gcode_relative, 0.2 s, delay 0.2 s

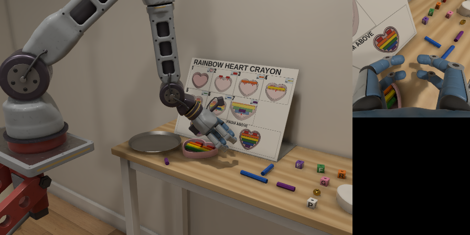R 704 -384 64, 47 -55 -69, -76 -65 0, 22, tips 18 -20 131, 18 19 131, -18 19 131, -18 -19 130. Base. Camera -235 -923 535, 73 59 -33, 62 -78 -3

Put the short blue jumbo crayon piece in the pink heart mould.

G91 G1 X1.2 Y-19.6 Z0.2 A-1.1 B-0.9 C8.0 S22.2
